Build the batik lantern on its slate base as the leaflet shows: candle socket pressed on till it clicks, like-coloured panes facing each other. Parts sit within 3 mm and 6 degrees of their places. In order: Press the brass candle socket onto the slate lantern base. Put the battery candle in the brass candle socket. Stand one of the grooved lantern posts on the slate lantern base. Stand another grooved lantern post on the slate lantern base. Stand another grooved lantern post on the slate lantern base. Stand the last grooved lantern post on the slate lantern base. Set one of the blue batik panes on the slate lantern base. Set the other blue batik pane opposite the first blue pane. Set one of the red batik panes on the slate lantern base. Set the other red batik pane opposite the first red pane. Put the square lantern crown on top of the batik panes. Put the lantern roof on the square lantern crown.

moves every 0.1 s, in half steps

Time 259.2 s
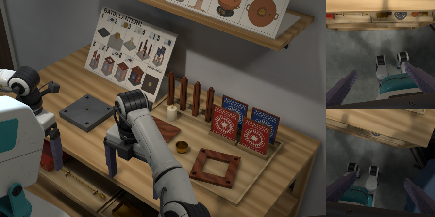C537 R483722459500600500585500448128e511676392 L415727489500600500585500448128e343675505

hold
R500496500 L500496500
R500486500e500486500 L500486500e500486500
R500472500e500470500 L500472500e500470500
R500460500e500460500 L500460500e500460500
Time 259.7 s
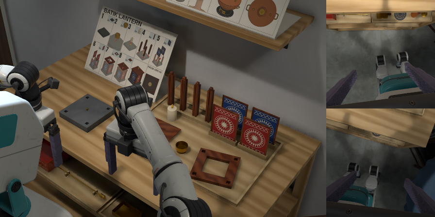C537 R483718459500600500585500448128e511673392 L415724489500600500585500448128e343672505

R500450500e498458502 L500450500e502458498
R500450500e498458502 L500450500e502458498
R500456500e500458500 L500456500e500460500
R500460500e500458500 L500460500e500460500
R500462500e500460500 L500462500e500460500
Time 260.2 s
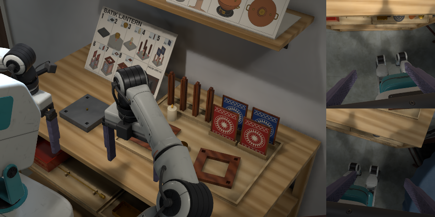C537 R484705459500600500585500448128e511661393 L415710489500600500585500448128e343661505

R500462500e500460500 L500462500e500460500
R500460500e500460500 L500460500e500460500
R500460500e500460500 L500460500e500460500
R500460500e500460500 L500460500e500460500
R500462500e500460500 L500462500e500460500
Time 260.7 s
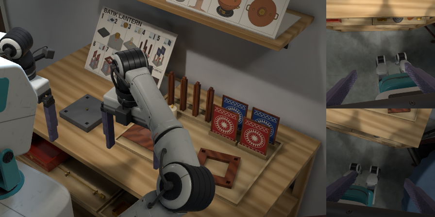C537 R484694459500600500585500448128e510650393 L415699489500600500585500448128e343650505

R500464500e502460500 L500464500e500460502
R500472500e504462498 L500472500e498462502
R500486500e502476498 L500486500e498476502
hold
hold
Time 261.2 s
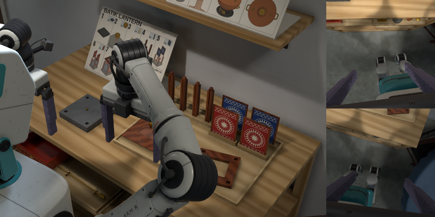C537 R483689459500600500585500448128e511643392 L415694489500600500585500448128e343642505

hold
hold
hold
B501500503
B505500511
B509500523
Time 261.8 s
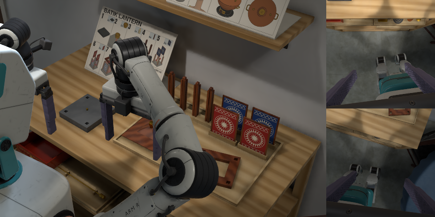C537 R483689461500600500586500450128e512643394 L414694490500600500587500450128e342642505

R500500504 B514500534
B518501545
B522501554
L498500502 B525502561
B527502567
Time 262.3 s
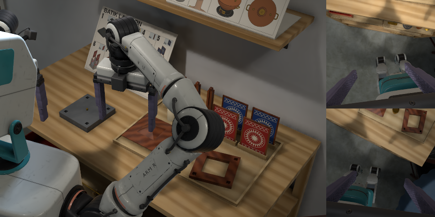C537 R478689484500600500594500465128e518643424 L405694500500600500594500465128e331642502

R498500502 B529502573
B531502576
B531502578
B531502577
B530502575
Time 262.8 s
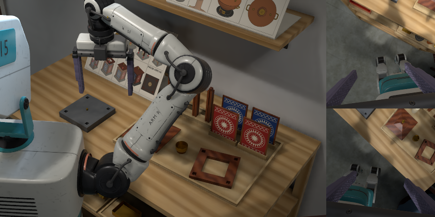C537 R460689521500600500600500496128e517643472 L385694514500600500600500496128e316642494

B529502572
B527502567
B524502560
B520501551
B516500542
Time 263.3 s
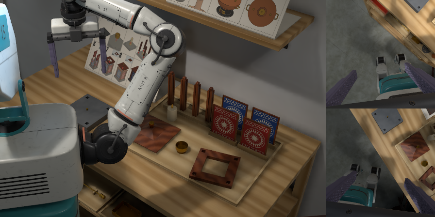C537 R440689542501600500598499517128e505643511 L369694520501600500598499518128e305642484

B513500532
B509500521
R502500500 B504500509
R504500498 L502498500
hold
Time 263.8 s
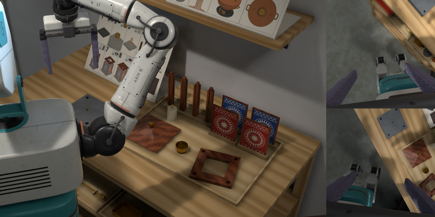C537 R434689548500600500597500524128e501643521 L364694521500600500597500525128e302642481

hold
hold
hold
hold
R514504504500500500460
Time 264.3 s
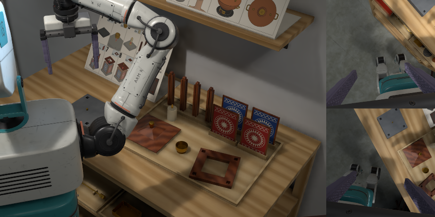C537 R434689548500600500597500524128e501643521 L364694521500600500597500524128e302642481

R530512510500500500460
R550528518500500500460
R568544526e554542498
R578552530500508500500
R582556532500514500461e562568504
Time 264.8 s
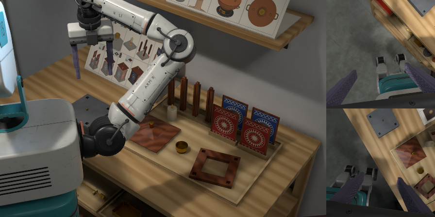C537 R451699554500600500598500520078e513652521 L364694521500600500597500524128e302642481

R582558532500518498500e560574504
R582558532500518498500e552568494
R582558532500518498500e548564486
R580560532500518500500e544570488
R580562530500518498500e540576490
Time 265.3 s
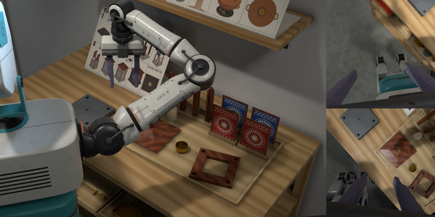C537 R471714562499600500600501505068e528672519 L364694521500600500597499524128e302642481

R582562528500520498500e536572482
R580564524502520498500
R578568518502518498500
R576570512500518498500
R576572508500518500500
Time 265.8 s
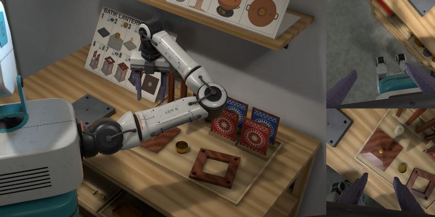C537 R495734568500600499599500485068e536692512 L364694521500600500597500525128e302642481

R574574504502518500500
R570578498502518498500
R562584492500518498500
R556588488500520498500e510538450
R550590482502520498500
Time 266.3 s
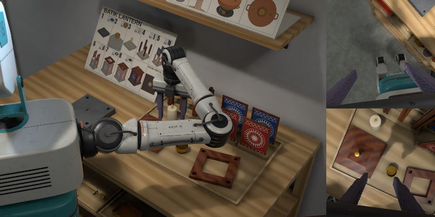C537 R513757566500600499595500468068e540708500 L364694521500600500597500525128e302642481

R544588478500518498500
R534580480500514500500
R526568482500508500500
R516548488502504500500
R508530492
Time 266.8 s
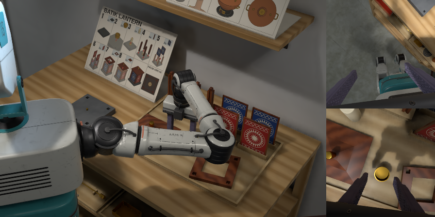C537 R520775561500600500591500459068e540713489 L364694521500600500597500525128e302642481

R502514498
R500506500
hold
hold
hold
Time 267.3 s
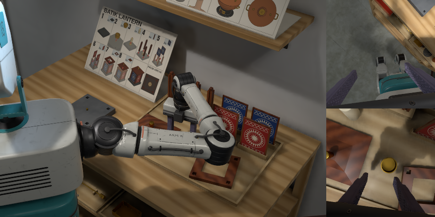C537 R520777561500600500591500459068e540714488 L364694521500600500597500525128e302642481

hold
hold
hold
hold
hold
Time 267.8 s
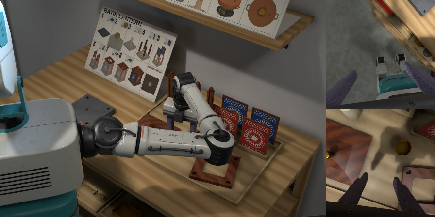C537 R520777561500600500591500459068e540714488 L364694521500600500597500524128e302642481

R514494510
R530488522
R546478536
R556472542
R554476542
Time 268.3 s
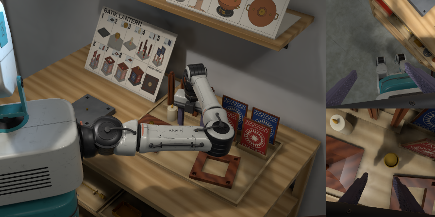C537 R531772569499600500591501459068e541710493 L364694521500600500597500524128e302642481

R548486538500500498500
R538502530
R530516522
R518522512
R508522506
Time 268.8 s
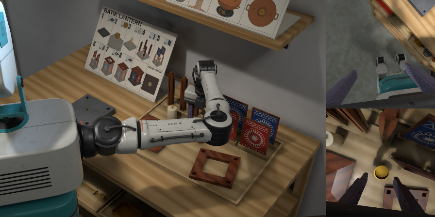C537 R539774575500600500591500460068e540706500 L364694521500600500597500524128e302642481

R502514502
R500506502
hold
R500500500
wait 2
R504514504
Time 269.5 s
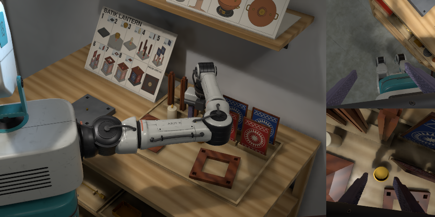C537 R539775575500600500591500459068e540706500 L364694521500600500597500525128e302642481

R506528506
R504536504
R502536502
R502530500
R500522500
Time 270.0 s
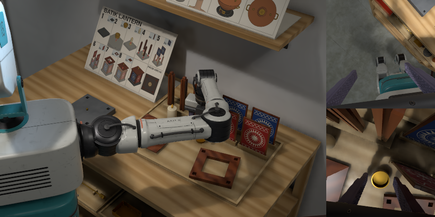C537 R540783576500600500591500459068e540705502 L364694521500600500597500524128e302642481

R500512502
hold
R500500500
hold
R500500500500500500460
R500498500500500500460
R500500500500500500460
R500500500
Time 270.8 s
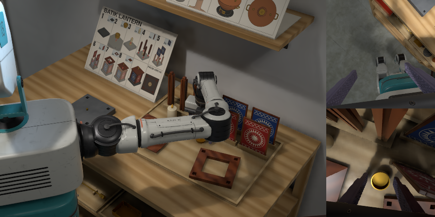C537 R540786576500600500591500459068e540705502 L364694521500600500597500525128e302642481

hold
hold
hold
R500500500500500500460
R500498500500500500490
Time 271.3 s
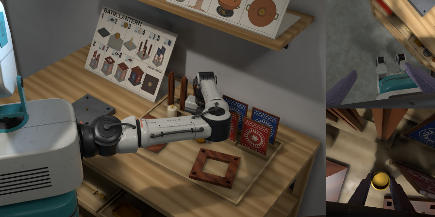C537 R540786576500600500591500459045e540705502 L364694521500600500597500525128e302642481

R498486500500500500490
R494474504500500500490
R472470512
R446472522
R424470532
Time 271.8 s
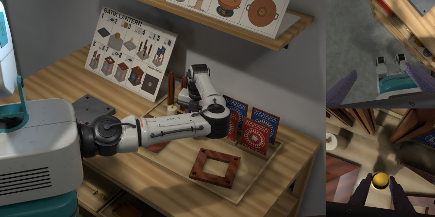C537 R532779580500600500591500459045e539704504 L364694521500600500597500525128e302642481

R410466536
R404464538
R402466538
R402468538e472466558
R402468540e466462562
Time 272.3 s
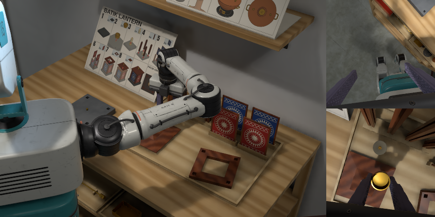C537 R506770590501600500591499459045e534696519 L364694521500600500597500524128e302642481

R402470540e462464560
R402476538e456472562
R400484536e450474562
R398492534e446478560
R396502532e440484560
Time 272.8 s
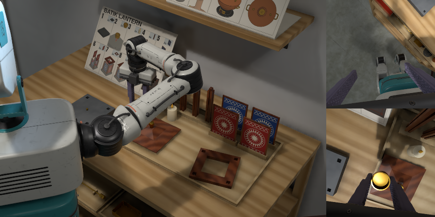C537 R478765600501600500591499459045e520688537 L364694521500600500597500525128e302642481

R396510532e436486556
R398514530e430492556
R398516530e426498552
R398518530e422502548
R398518530
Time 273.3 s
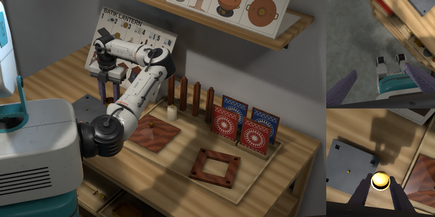C537 R450770609501600499591499459045e500686552 L364694521500600500597500524128e302642481

R398520530
R404520528
R418518524
R438516520
R464516512
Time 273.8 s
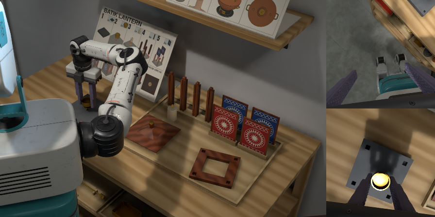C537 R428775615501600499591499459045e478691561 L364694521500600500597500524128e302642481

R486518504
R498512502
hold
hold
R500500500
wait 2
R504502500
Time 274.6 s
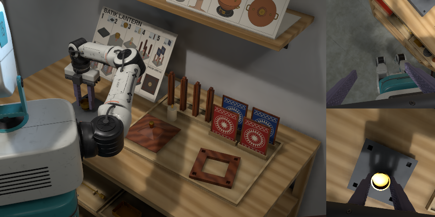C537 R427777616500600500591500459045e476693561 L364694521500600500597500525128e302642481

R506506502
R504512502
R502516502
R500516500
R502518500
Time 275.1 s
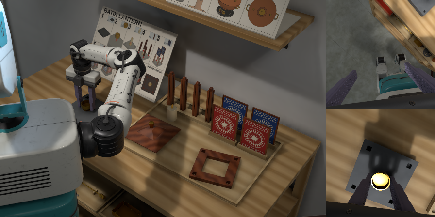C537 R428779616500600500591500459045e476694561 L364694521500600500597500525128e302642481

R502522500
R502526500
hold
hold
hold
R502510500
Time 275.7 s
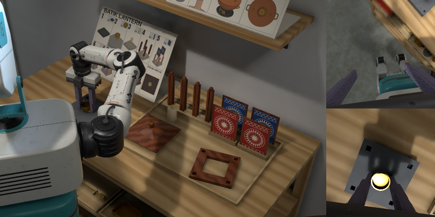C537 R428781616500600500591500459045e476695562 L364694520500600500597500525128e302642481

R502504500
R502498500
R502494500
R500492500
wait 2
R500492500500500500516
hold
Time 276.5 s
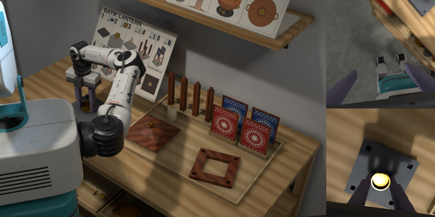C537 R428781616500600500591500460045e476695561 L364694521500600500597500525128e302642481

hold
hold
R502498498
hold
R500494500
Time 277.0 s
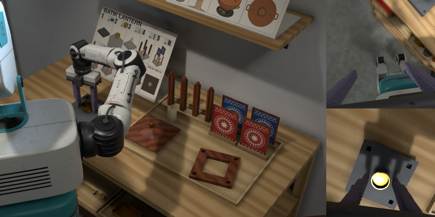C537 R428779616500600500591500459061e476694561 L364694521500600500597500524128e302642481

R500474498
R504464498
R510468498502502500500
R526468496502504498500e526472490
R552460492504506498500
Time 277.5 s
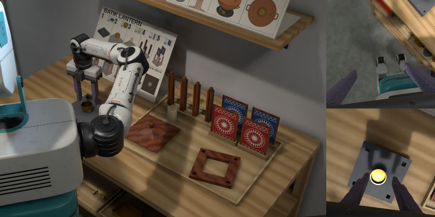C537 R431771616501600501591500458061e480689560 L364694521500600500597500524128e302642481

R574454490506506498500
R586454488506508496500
R592456486506510496500
R594460486508510496500
R598468488508508494500
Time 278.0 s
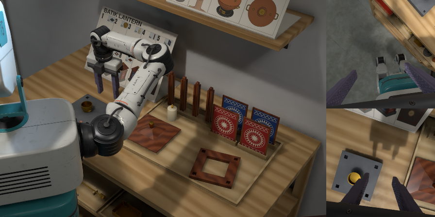C537 R454759612504600508587501451061e501682551 L364694521500600500597500525128e302642481

R600482488506508494500e562492458
R600496490506508494500
R602506492506510496500
R604514492506510494500
R602518490506508494500
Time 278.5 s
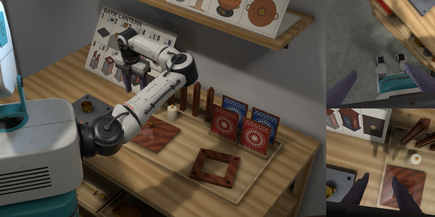C537 R482758610509599514583500444061e518684538 L364694521500600500597500524128e302642481

R600518490506508494500
R600518490506510494500
R592518490506508494500
R578516492506506494500
R556514494504506496500
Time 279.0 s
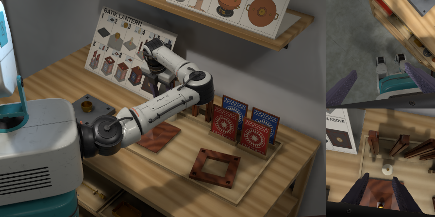C537 R507763607515597519579500438061e529691526 L364694521500600500597500524128e302642481

R534514498
R516512500
hold
R500502500
hold
hold
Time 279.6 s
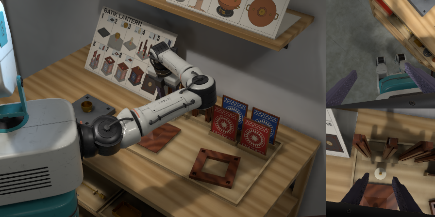C537 R512765606516597520578500437061e530692524 L364694521500600500597500525128e302642481

R506518508502500498494
R510540516
R510552516
R510552514
R508542510
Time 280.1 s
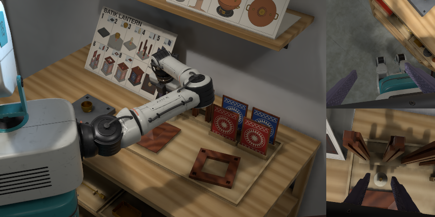C537 R514776610517596520578499437055e529694527 L364694521500600500597500524128e302642481

R504530506
R502516504
hold
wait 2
R500500500500500500460
R500500500500500500460
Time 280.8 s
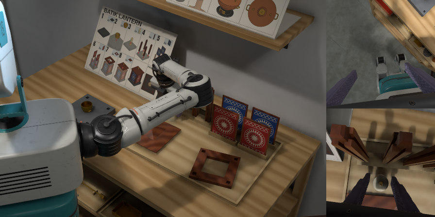C537 R515780611517596521578500437055e528695529 L364694521500600500597500525128e302642481

R500500500500500500460
hold
R500500500500500500460
R500500500500500500490
R500492500500500500490
R500480500500500500490
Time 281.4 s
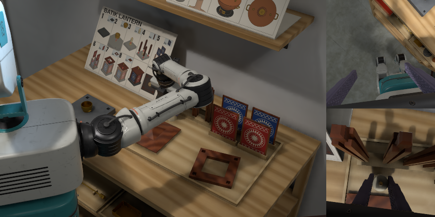C537 R515780611517596520578500437036e528695528 L364694521500600500597500525128e302642481

R490466500
R472454500
R454446500
R434440502
R418442504
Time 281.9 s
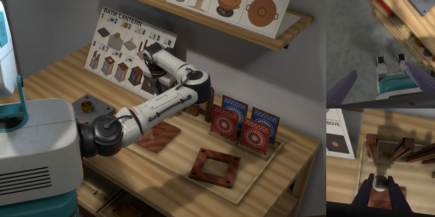C537 R505766611517596521578500437036e527691530 L364694521500600500597500525128e302642481

R408452504
R404468506
R400484508
R398496508
R396504508
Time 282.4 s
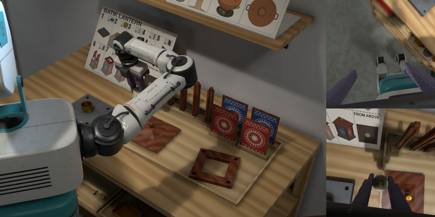C537 R479759613518596520578499437036e515686542 L364694521500600500597500524128e302642481

R396508510500500502500e436484546
R398510508
R398508510
R398510510
R400512510
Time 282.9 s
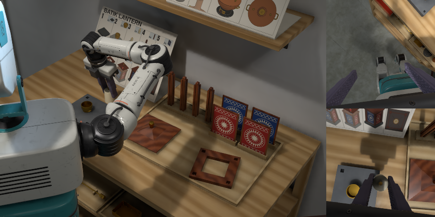C537 R450761615517596520577499437036e495684554 L364694521500600500597500525128e302642481

R402512508
R414510508
R432508506
R456510504500500502500
R478516502
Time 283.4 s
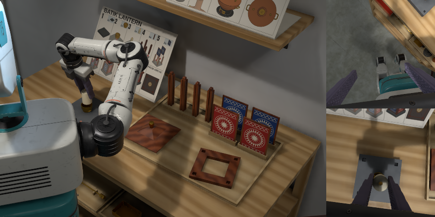C537 R430764617517597520577499437036e478686560 L364694521500600500597500524128e302642481

R494514502
R500508502
hold
hold
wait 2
R502502500
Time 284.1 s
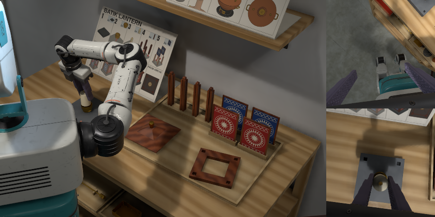C537 R429766618516597520578500437036e477687560 L364694521500600500597500525128e302642481

R504506502
R502510502
R502514502
R500514500
R500514500
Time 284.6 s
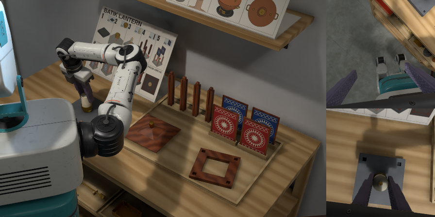C537 R429770618516597520578500437036e477688561 L364694521500600500597500525128e302642481

R500514500e496498500
R500512500
R498506500
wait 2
R500504500500500500500
R500504500500500500516
hold
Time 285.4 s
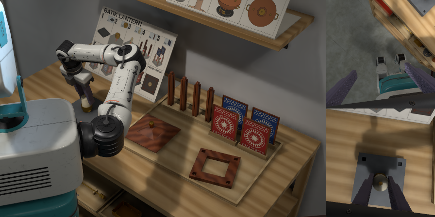C537 R429771618517596520578500437036e477688561 L364694521500600500597500524128e302642481

hold
hold
hold
hold
R500496498
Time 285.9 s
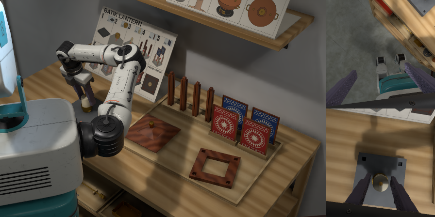C537 R429772618517596520578500437052e477688561 L364694521500600500597500525128e302642481

R498480496
R496462496
R496458496
R504462494
R520454494500500498500
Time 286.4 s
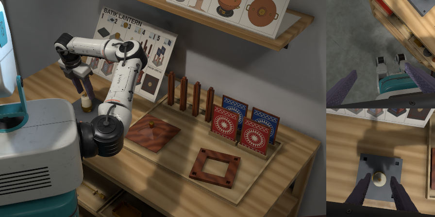C537 R430762617517596520578500437052e478684560 L364694521500600500597500525128e302642481

R538442494502498498500
R558438496504498498500
R574442498504500496500
R586456500504500496500
R594472502504498494500
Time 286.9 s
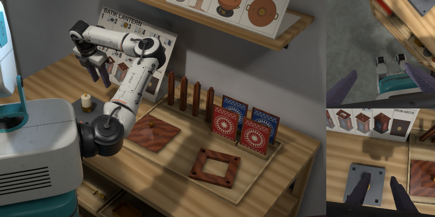C537 R448748616519595525578500438052e492678554 L364694521500600500597500525128e302642481

R598488504506498494500
R600500504506500496500
R602508502504500496500e566508460
R602512500504498494500
R600516500506498494500
